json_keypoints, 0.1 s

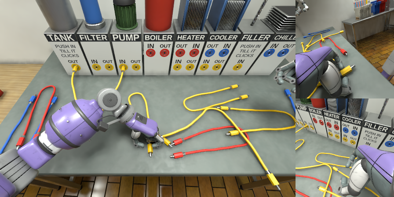R 419 -403 191, -26 42 -87, 96 17 -21, 16, tips 17 25 106, 17 69 108, 7 44 74, -10 41 66. L 313 -2 4, -35 -9 -93, 6 99 -12, 13, tips 17 -28 107, 17 -68 108, 6 -44 74, -10 -40 66. Base. Head 0 52. Camera 143 0 501, 62 0 -79, 0 -100 0
{"right": {"points": [450.7, -453.3, 296.0, 402.0, -406.5, 195.2, 436.9, -400.3, 187.7], "thumb": [16.5, 25.0, 105.9], "index": [17.0, 68.7, 107.7], "middle": [6.7, 43.6, 73.7], "ring": [-10.3, 40.6, 66.0]}, "left": {"points": [354.9, 8.9, 115.5, 314.0, 14.6, 1.6, 311.9, -18.1, 5.5], "thumb": [17.4, -27.8, 106.8], "index": [17.4, -67.7, 107.5], "middle": [5.7, -43.8, 73.6], "ring": [-9.7, -40.0, 66.2]}, "base": [0.0, 0.0, 0.000], "head": [0.000, 0.906]}

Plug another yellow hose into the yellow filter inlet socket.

{"right": {"points": [450.8, -453.0, 296.3, 402.1, -406.2, 195.4, 437.1, -400.0, 188.0], "thumb": [16.5, 24.9, 105.9], "index": [16.5, 69.5, 107.2], "middle": [6.7, 43.6, 73.8], "ring": [-10.3, 40.6, 66.1]}, "left": {"points": [355.8, 18.6, 110.8, 314.3, 27.2, -2.5, 310.8, -4.0, 0.8], "thumb": [17.2, -28.2, 106.0], "index": [17.4, -66.6, 107.5], "middle": [5.8, -42.8, 75.6], "ring": [-9.7, -40.1, 66.7]}, "base": [0.1, 0.1, 0.000], "head": [0.002, 0.906]}
